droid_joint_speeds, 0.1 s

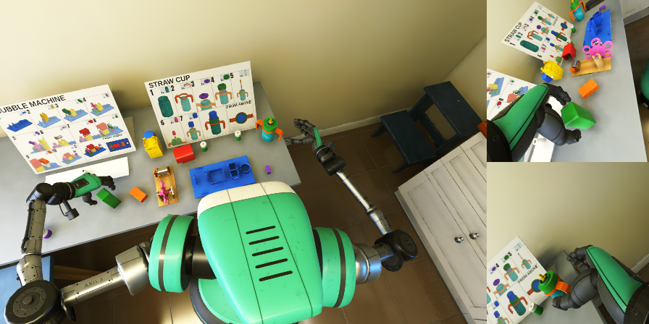R joints 35 59 -36 112 45 -15 98, 594 -139 923, 32 92 -24, 94 -33 -1, 81, tips 15 -1 124, 21 95 125, 4 95 125, -13 95 122, -27 93 108. L joints 76 131 -82 105 139 -60 -75, 267 560 902, 0 2 -100, -83 55 1, 62, tips 15 -8 124, 23 -85 125, 7 -85 125, -10 -40 66, -22 -39 59. Torso joints 186. Base. Camera -17 16 1849, 44 3 -90, 8 -100 0

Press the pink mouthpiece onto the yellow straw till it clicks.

[0.00, 0.00, 0.00, 0.00, 0.00, 0.00, 0.00, 0.15, 0.000, 0.000, 0.000, 0.000, 0.000, 0.000, 0.000, 0.000, 0.000, 0.000, 0.000, 0.000, 0.000, 0.000, 0.000, 0.17, 0.42, -0.13, 0.55, -0.28, 0.60, -0.19, 0.36, 0.000, 0.000, 0.000, 0.000, 0.000, 0.000, 0.000, 0.000, 0.000, 0.000, 0.000, 0.000, 0.000, 0.000, 0.000, 0.000, 0.000, 0.000, 0.00]
